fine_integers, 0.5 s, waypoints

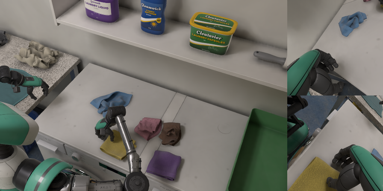R 453 -197 886, 1 -21 -98, -1 98 -21, 39, tips 15 20 124, 21 74 125, 4 74 125, -13 73 121, -28 75 109. L 484 212 967, 3 -2 -100, -84 54 -4, 38, tips 15 -20 124, 21 -73 125, 4 -73 125, -13 -74 122, -27 -76 109. Base. Camera -224 -719 2066, 62 30 -72, 44 -90 0
45311,-19737,88597,-120,31189,-3362,3855,1502,2018,12424,2083,7389,12517,402,7357,12526,-1266,7347,12147,-2764,7544,10916,48439,21248,96663,-15038,27379,-585,3777,1521,-2039,12399,2109,-7340,12523,398,-7294,12525,-1252,-7379,12186,-2734,-7586,10931,0,0,0

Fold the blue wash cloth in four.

45256,-19511,88863,-119,31225,-3201,3757,1499,2070,12428,2083,7289,12517,399,7345,12529,-1262,7372,12143,-2794,7537,10949,48414,21250,96671,-15038,27380,-587,3796,1465,-1961,12421,2104,-7408,12503,396,-7327,12503,-1256,-7344,12223,-2709,-7583,10888,2,-23,-1
